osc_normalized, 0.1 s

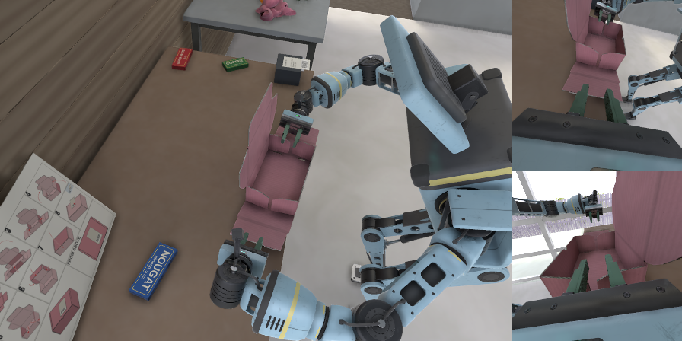R 537 -105 863, 11 99 -5, 99 -10 10, 31. L 578 317 896, -10 -86 -51, -99 12 0, 30. Base. Camera 525 801 1762, 8 -64 -77, -98 -20 6

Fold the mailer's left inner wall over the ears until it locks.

[0.000, 0.000, 0.000, 0.000, 0.000, 0.000, 0.40, -0.001, 0.006, -0.037, 0.000, 0.000, 0.000, 0.46, 0.000, 0.000, 0.000]
